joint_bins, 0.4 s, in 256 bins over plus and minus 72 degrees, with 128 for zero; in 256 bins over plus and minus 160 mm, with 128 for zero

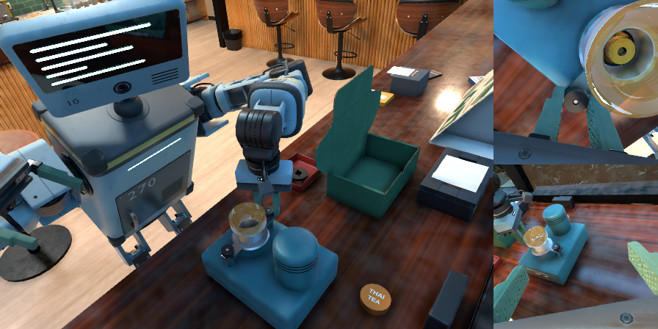R joints 74 82 14 138 -73 77 34, 344 -283 322, 77 49 -42, 51 -86 -7, 110. L joints 134 19 -90 88 -72 96 10, 494 51 135, 0 -1 -100, -87 -50 0, 25. Torso joints 427. Base. Camera 846 -325 650, -58 55 -60, 74 66 -12

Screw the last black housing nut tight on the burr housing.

128 128 128 128 128 128 128 255 122 128 136 128 122 134 47 46 128 128 128 128
